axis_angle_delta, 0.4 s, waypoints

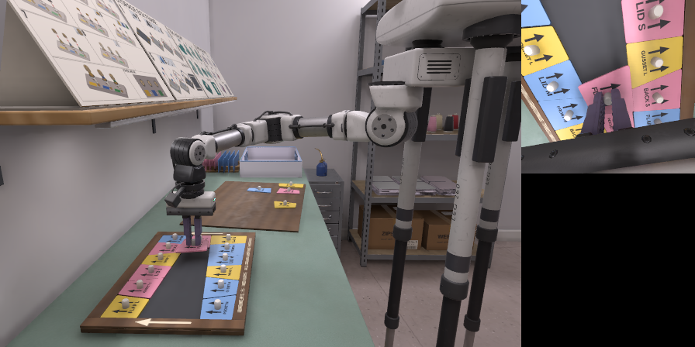R 744 110 55, 0 0 -100, 100 -1 0, 12. Base. Camera 554 872 410, 3 -97 -23, -100 -3 -1

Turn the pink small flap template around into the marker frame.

position: 0.0 0.1 -0.8; rotation: 0.31 -0.32 -0.89 0.1; gripper: 0.0
base: 0.0 0.0 0.0
